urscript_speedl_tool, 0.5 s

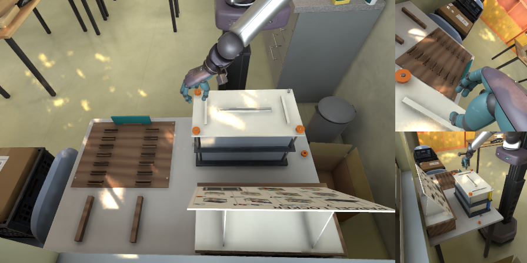R -41 624 589, 0 100 1, -100 0 2, 36, tips 14 21 124, 24 72 125, 7 72 125, -10 40 66, -22 39 59. Base. Camera 917, -5 82 57, 100 6 0

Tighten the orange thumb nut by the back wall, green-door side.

speedl(in_tool([0.062, 0.012, -0.002, 0.00, 0.01, -1.58]), a=5)
rq_move(158)
set_thumb([0.000, 0.000, 0.000])
set_index([0.000, 0.000, 0.000])
set_middle([0.000, 0.000, 0.000])
set_ring([0.000, 0.000, 0.000])
set_little([0.000, 0.000, 0.000])
set_base([0.000, 0.000, 0.000])
